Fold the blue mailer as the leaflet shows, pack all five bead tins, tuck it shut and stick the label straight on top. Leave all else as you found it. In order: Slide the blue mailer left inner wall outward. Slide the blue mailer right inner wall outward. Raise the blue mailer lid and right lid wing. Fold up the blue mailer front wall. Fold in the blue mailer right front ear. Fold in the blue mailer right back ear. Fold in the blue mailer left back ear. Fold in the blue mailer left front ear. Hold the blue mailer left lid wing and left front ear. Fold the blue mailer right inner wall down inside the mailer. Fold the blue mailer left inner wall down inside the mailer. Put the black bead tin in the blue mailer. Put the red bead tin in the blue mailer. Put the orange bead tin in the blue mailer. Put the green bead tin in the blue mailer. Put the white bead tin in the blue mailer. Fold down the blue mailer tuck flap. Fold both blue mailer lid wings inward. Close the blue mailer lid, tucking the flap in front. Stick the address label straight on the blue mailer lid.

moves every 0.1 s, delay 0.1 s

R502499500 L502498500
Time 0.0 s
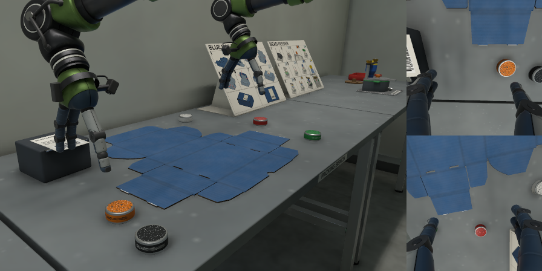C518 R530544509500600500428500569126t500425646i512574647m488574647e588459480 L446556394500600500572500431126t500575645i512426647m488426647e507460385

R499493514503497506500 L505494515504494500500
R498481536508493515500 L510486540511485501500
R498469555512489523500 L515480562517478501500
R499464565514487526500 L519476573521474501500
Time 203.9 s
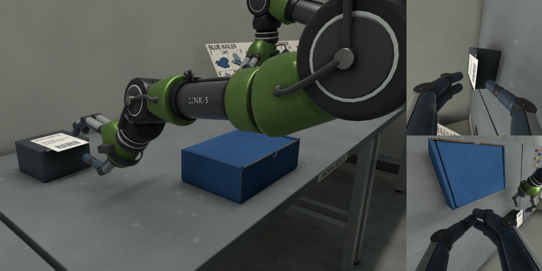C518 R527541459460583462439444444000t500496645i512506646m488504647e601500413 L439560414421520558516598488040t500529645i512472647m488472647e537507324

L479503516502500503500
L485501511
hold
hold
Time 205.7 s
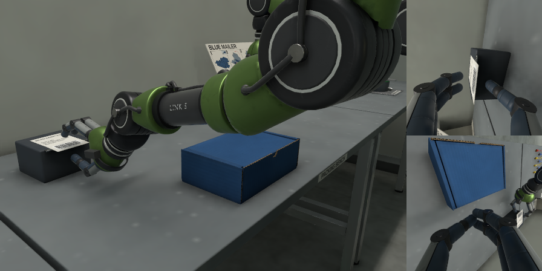C518 R527541460460583462439444444000t500496645i512506646m488504647e601500413 L431562420421515559512599491038t500528645i512473647m488473647e530506330

Lt500495500i500505500m500505500
Lt500495500i500505500m500505500
Lt500495500i500505500m500505500
Lt500495500i500505500m500505500
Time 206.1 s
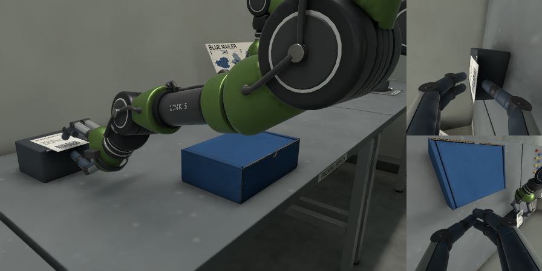C518 R527541459460583462439444444000t500496645i512506646m488504647e601500413 L431562420421515559512599491025t500522645i512479647m488479647e530506330

Lt500495500i500505500m500505500
Lt500495500i500505500m500505500
Lt500495500i500505500m500505500
Lt500495500i500505500m500505500
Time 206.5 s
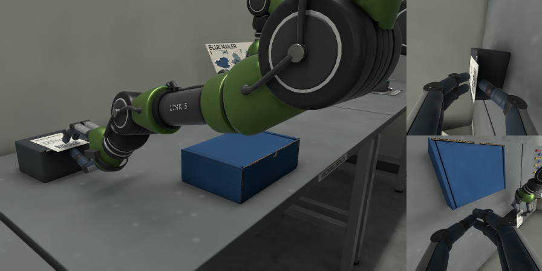C518 R527541459460583462439444444000t500496645i512506646m488504647e601500413 L431562420421515559512599491013t500515645i512485647m488485647e530506330

Lt500495500i500505500m500505500
Lt500495500i500505500m500505500
Lt500495500i500505500m500505500
Lt500496500i500505500m500505500
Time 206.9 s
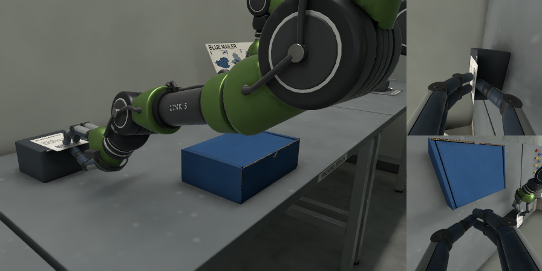C518 R527541460460583462439444444000t500496645i512506646m488504647e601500413 L431562420421515559512599491002t500509645i512491647m488491647e530506330

Lt500493496i500506497m500506497
Lt500482490i500514493m500514493
Lt500474482i500521488m500521488
Lt500474483i500521488m500521488
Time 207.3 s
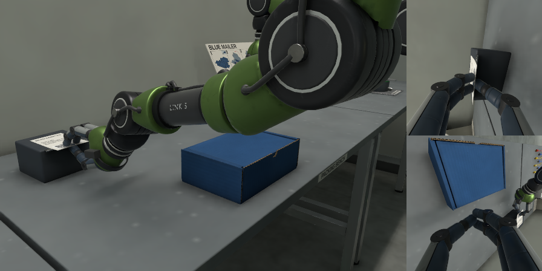C518 R527541459460583462439444444000t500496645i512506646m488504647e601500413 L431562420421514559511599491000t500506645i512494646m488494646e530506330

Li500522488m500522488
hold
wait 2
L501494499
L500488500
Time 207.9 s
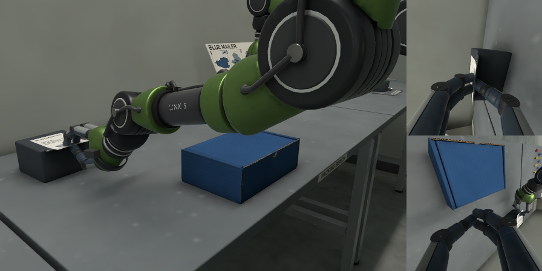C518 R527541460460583462439444444000t500496645i512506646m488504647e601500413 L431562420421514559511599491000t500505644i512494646m488494646e530506330

L499483501
L498480501
L497478502
L496476503
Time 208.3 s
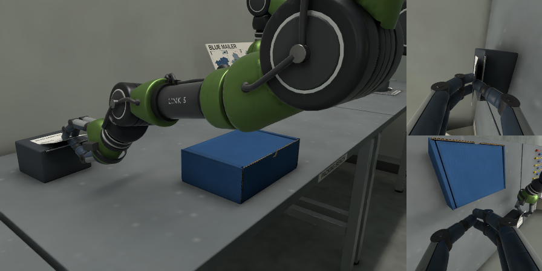C518 R527541460460583462439444444000t500496645i512506646m488504647e601500413 L430557420421515559512599491000t500505644i512494646m488494646e531506330

L495474504
L495471504
L496466503
L499461501
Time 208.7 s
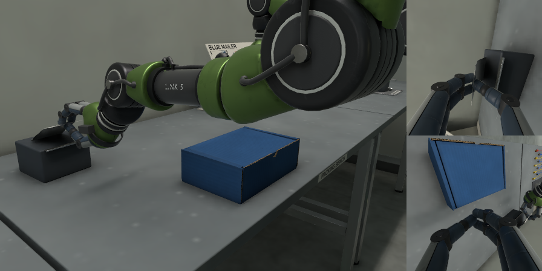C518 R527541459460583462439444444000t500496645i512506646m488504647e601500413 L429549421421515559512599491000t500505644i512494646m488494646e531506330

L502455499501500501500
L504454497
L504465497
L503481498
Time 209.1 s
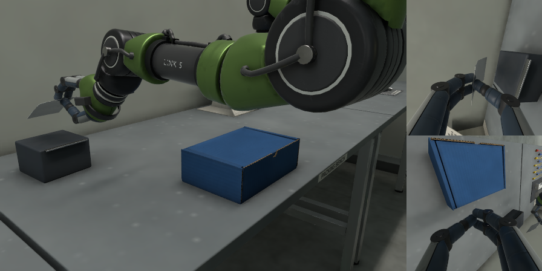C518 R527541460460583462439444444000t500496645i512506646m488504647e601500413 L429535422421514559511599492000t500505644i512494646m488494646e532507329

Lt500476485
hold
hold
hold
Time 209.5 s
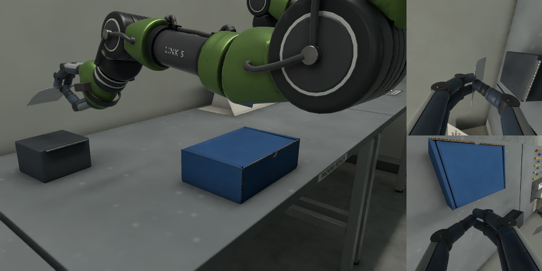C518 R527541460460583462439444444000t500496645i512506646m488504647e601500413 L429531421421514559511599492000t500505644i512494646m488494646e532507328

hold
L505499499
L526501501498500498500
L552503504497501496500
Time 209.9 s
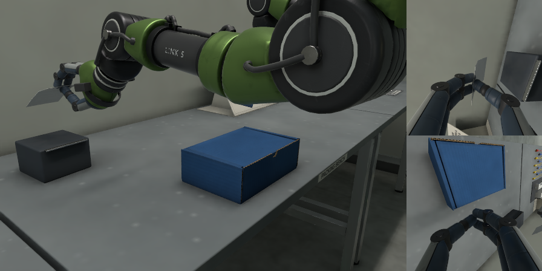C518 R527541459460583462439444444000t500496645i512506646m488504647e601500413 L429531421421514559511599492000t500505644i512494646m488494646e533507328

L571505506495501494500
L578505506495501494500
L579505506495501494500
L579506506495501494500
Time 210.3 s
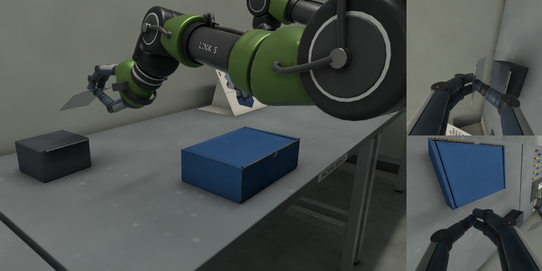C518 R527541459460583462439444444000t500496645i512506646m488504647e601500413 L449532423422521559517598487000t500505644i512494646m488494646e539507321

L578506506496502494500
L578506506496502494500
L579506506495502494500
L579506506495502494500t500477486i500522487m500523487
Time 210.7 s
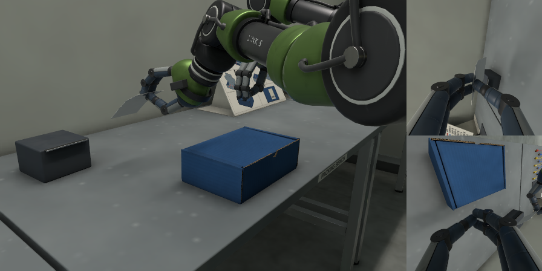C518 R527541460460583462439444444000t500496645i512506646m488504647e601500413 L476535425424530558523596482000t500505644i512494646m488494646e540506314

L579506506495501493500
L579506506495501493500
L579506507495501493500
L575506507495502494500
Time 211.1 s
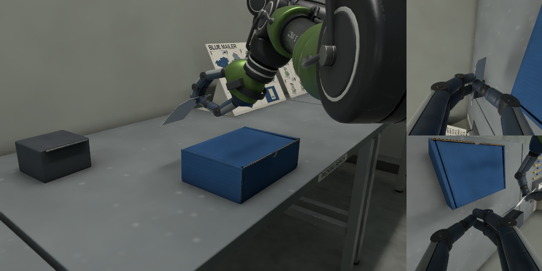C518 R527541459460583462439444444000t500496645i512506646m488504647e601500413 L502537427428538557530592476000t500505644i512494646m488494646e537506314

L553504505
L528502502
L509501500
hold
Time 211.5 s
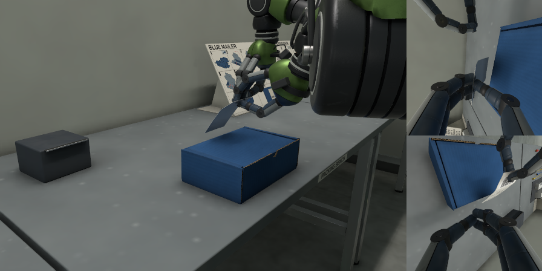C518 R527541460460583462439444444000t500496645i512506646m488504647e601500413 L522539429430544557534590472000t500505644i512494646m488494646e536507319

L501499500500500499500
hold
L500499500
hold
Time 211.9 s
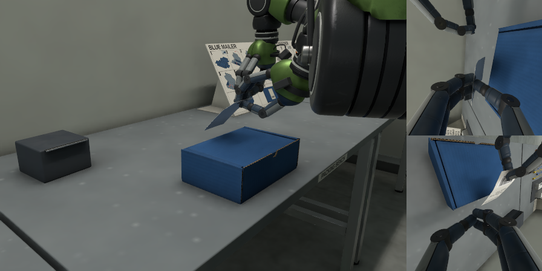C518 R527541460460583462439444444000t500496645i512506646m488504647e601500413 L523539429431545557535589472000t500505644i512494646m488494646e536507319

hold
hold
B499499500
B492495497
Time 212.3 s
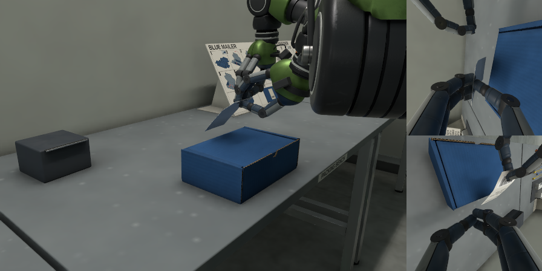C518 R527541460460583462439444444000t500496645i512506646m488504647e601500413 L523539429431545557535589472000t500505644i512494646m488494646e536507319

B481489494
B475486492
L506497497 B480489494
hold
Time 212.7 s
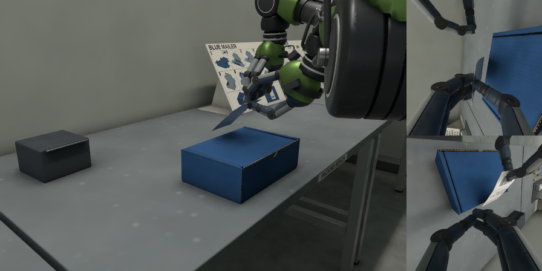C518 R534541458459583462438444444000t500496645i512506646m488504647e608500409 L529539428432545557535589471000t500505644i512494646m488494646e542507317

hold
hold
hold
hold
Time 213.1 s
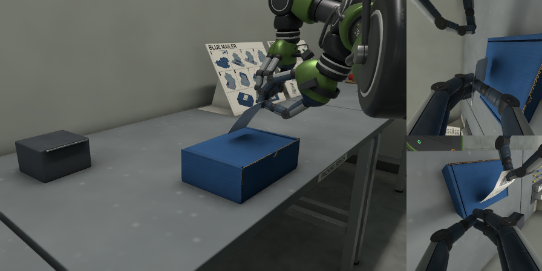C518 R538541457459583462438444445000t500496645i512506646m488504647e611500408 L533539427432545558534589471000t500505644i512494646m488494646e545507316

hold
hold
hold
hold
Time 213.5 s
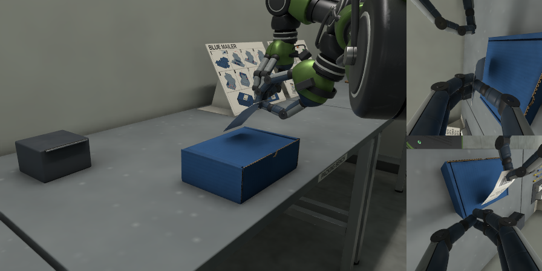C518 R538540457459583462438444445000t500496645i512506646m488504647e611500408 L533539426432545558534589471000t500505644i512494646m488494646e544507316

hold
hold
hold
hold
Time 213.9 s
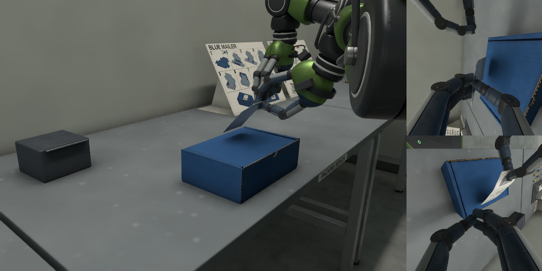C518 R537541457459583462438444445000t500496645i512506646m488504647e611500409 L533539427432545558534589471000t500505644i512494646m488494646e544507316

Lt500478487i500523487m500523486
hold
hold
hold
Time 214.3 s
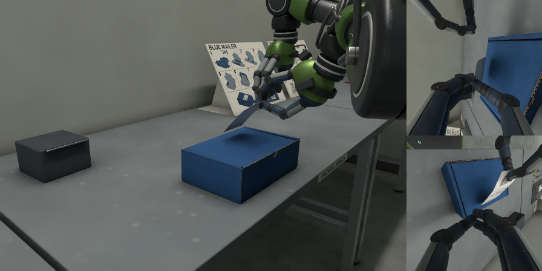C518 R538541457459583462438444445000t500496645i512506646m488504647e611500408 L533539427432545558534589471000t500505644i512494646m488494646e544507316

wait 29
Lt500478488i500524486m500523486
hold
hold
hold
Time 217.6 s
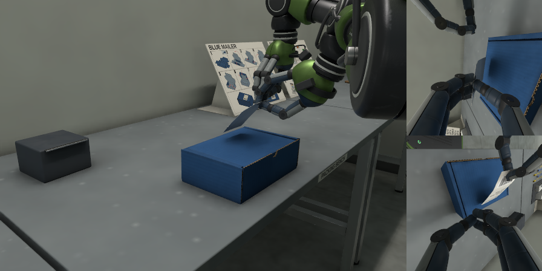C518 R538541457459583462438444445000t500496645i512506646m488504647e611500409 L533539427432545558534589471000t500505644i512494646m488494646e544507316

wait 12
R493505492 L500512498
R486510485 L500523497
R481514478 L500528496500501500500
R479515477500501501500 L500524497
R480515476 L500520498
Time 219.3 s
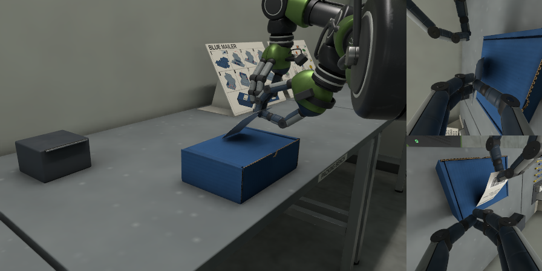C518 R534543453459583462438444445000t500496645i512506646m488504647e610500407 L533545426432545558534589471000t500505644i512494646m488494646e544507315

R481515478 L500516499
R487510484 L501511499
hold
hold
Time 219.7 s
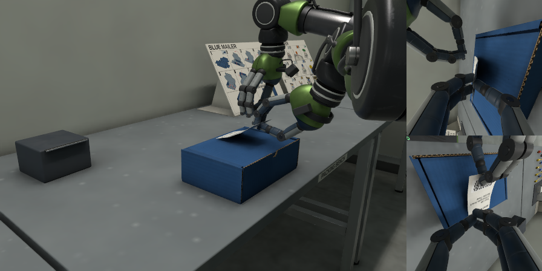C518 R527549446458583463438444445000t500496645i512506646m488504647e608500405 L533551426432545558534589471000t500505644i512494646m488494646e544507315

hold
hold
hold
hold
hold
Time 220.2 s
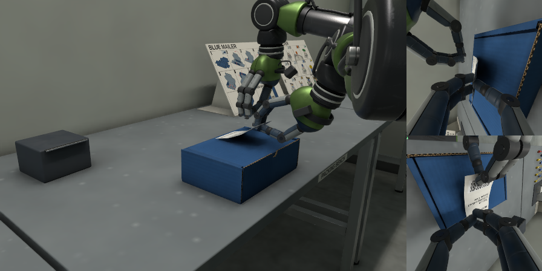C518 R527549445458583463438444445000t500496645i512506646m488504647e608500405 L533551426432545558534589471000t500505644i512494646m488494646e544507315

R492504491
R484508484
R478512478
R479513478
R485515484
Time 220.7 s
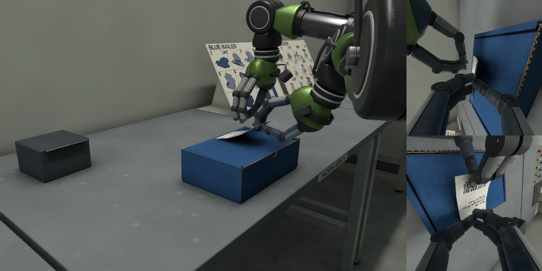C518 R523551441458583463438444445000t500496645i512506646m488504647e606500404 L533551426432545558534589471000t500505644i512494646m488494646e544507315

R492516491
R498515497
R500513499
R501511500
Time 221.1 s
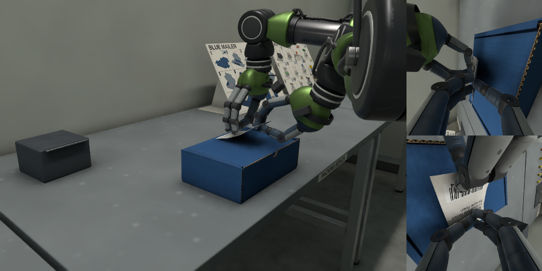C518 R519557437458583463438444445000t500496645i512506646m488504647e605499403 L533551426432545558534589471000t500505644i512494646m488495646e544507315

R501508500
R501506499i500498499m500497499
Rt500509495i500490495m500489495
Rt500518489i500482491m500481490
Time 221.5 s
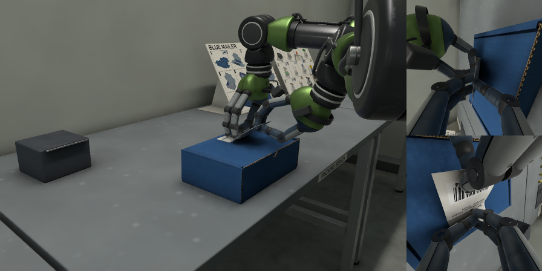C518 R519559438458583463438444445000t500499643i512506646m488505647e605499403 L533551426432545558534589471000t500506644i512494646m488495646e544507315

Rt500523485i500478488m500476487
Rt500521488i500482491m500480490
Rt500515492i500487494m500483492 Lt500483491i500518489m500518490
Rt500511494i500490495m500487494 Lt500494497i500507497m500506497
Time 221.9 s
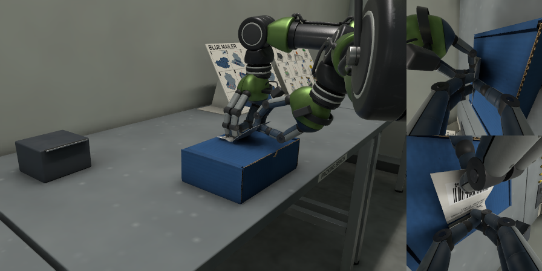C518 R518559437457582463439443445000t500503641i512502645m488503646e605499403 L533551426432545558534589471000t500506644i512494646m488495646e544507315

Rt500507497i500493497m500490496 Lt500501500i500499500m500499500
Rt500504498i500496498m500493497 Lt500502500i500498500m500498500
Rt500500501i500499500m500496499 Lt500503500i500497500m500497500
Rt500498501i500500499m500497499 L500499500t500504500i500496500m500496500
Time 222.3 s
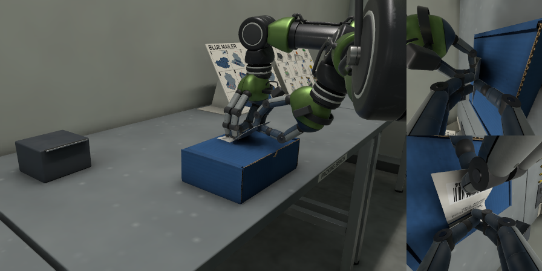C518 R519559438457582463439443445000t500502643i512504646m488504646e605499403 L533551426432545558534589471000t500507644i512493646m488493646e544507315

Ri500500499m500498500 Lt500511500i500491500m500491500
Rt500501499i500498498m500496498 Lt500512501i500491501m500491501
Ri500497499 Lt500512501
Rm500495498 Lt500508501
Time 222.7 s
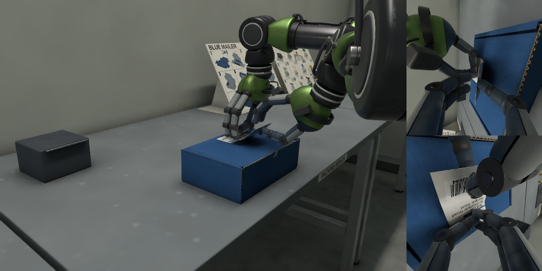C518 R519559438457582463438443445000t500501643i512505646m488504646e605499403 L533551426432545558534589471014t500517645i512485646m488485646e544507315

Rt500501500
Li500499500
L501499499t500499500
Lt500498500
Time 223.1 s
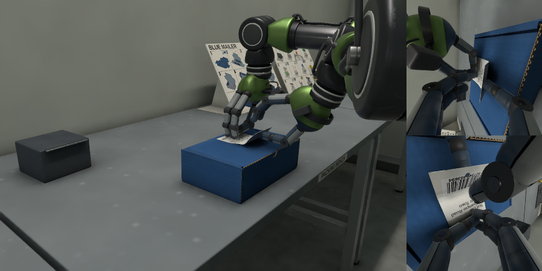C518 R519559438457582463438443445000t500501643i512505646m488505646e605499403 L533551426432545558534589471025t500524646i512482647m488482647e544507315

L500498499t500497500
Lt500497500
Lt500497500
L500499499
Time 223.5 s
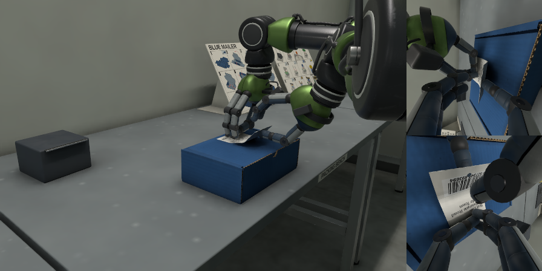C518 R519559438457582463438443445000t500501643i512505646m488505646e605499403 L533551426432545558534589471022t500522646i512482647m488482647e544507315

L501499499t500498500
L505499495
L510499491
L514499487
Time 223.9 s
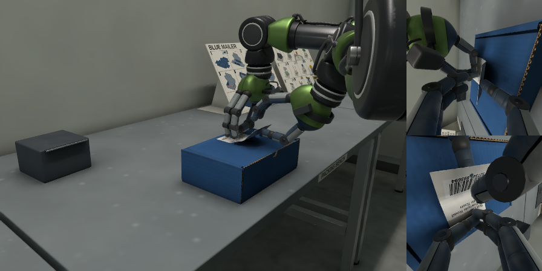C518 R519559438457582463438443445000t500501643i512505646m488505646e605499403 L533550426432545558534589471020t500519645i512482647m488482647e544507315

L517497485
L520495483
L521494482
L516495486
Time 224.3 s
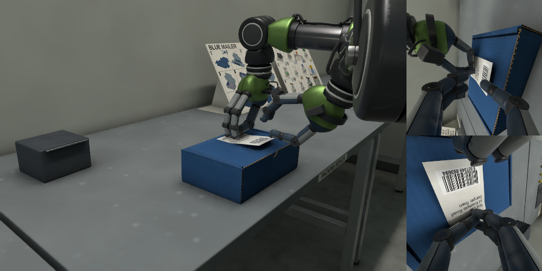C518 R519559438457582463438443445000t500501643i512505646m488505646e605499403 L538550421432545558534589471020t500519646i512482647m488482647e543506312

hold
hold
hold
L500500499
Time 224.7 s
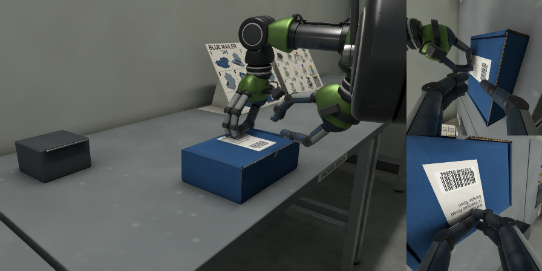C518 R519559438457582463438443445000t500501643i512505646m488505646e605499403 L542549418432545558534589471020t500519646i512482647m488482647e541506311

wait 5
L488499485
L476497473500501500500
L470497470496509500500
L473497479493518499500
